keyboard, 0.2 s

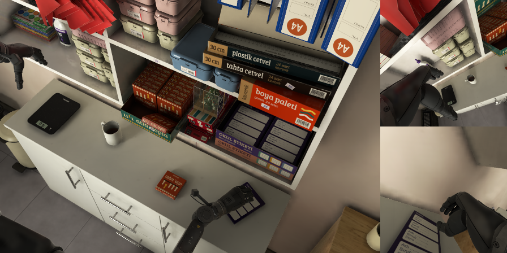R 215 1379 657, 54 76 35, 64 -64 42, 25, tips 14 27 124, 21 67 125, 4 67 125, -13 67 122, -27 70 109. L -503 863 835, 0 100 0, -42 0 -91, 96, tips 15 12 123, 21 -106 124, 4 -106 125, -13 -107 122, -28 -104 102. Camera 1470, 0 81 59, 100 0 0

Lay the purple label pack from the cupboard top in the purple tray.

R> d4 f6 w3
